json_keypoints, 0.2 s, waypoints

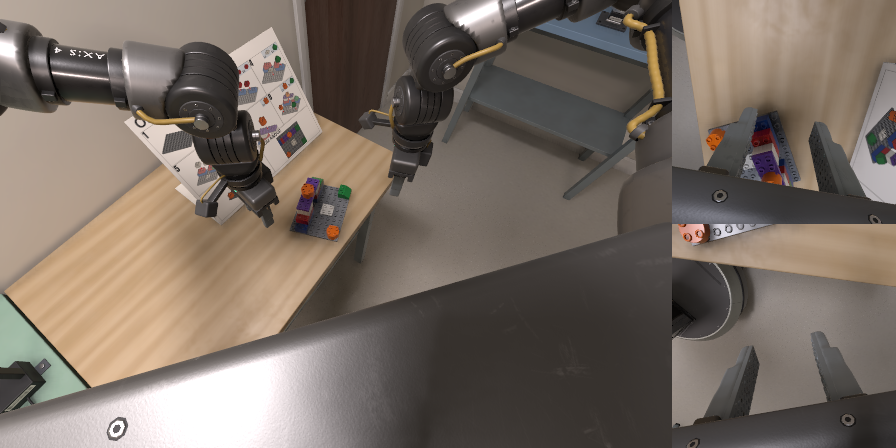R 447 -250 161, 0 0 -100, 86 -50 0, 46. L 448 51 160, 0 1 -100, 87 50 0, 46. Camera 113 -17 678, 46 -13 -88, -27 -96 0
{"right": {"points": [447.1, -249.7, 281.2, 418.4, -232.9, 161.3, 475.7, -266.2, 161.2]}, "left": {"points": [448.6, 50.6, 280.1, 477.0, 67.8, 160.1, 419.5, 34.8, 160.1]}}

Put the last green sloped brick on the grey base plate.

{"done": true}
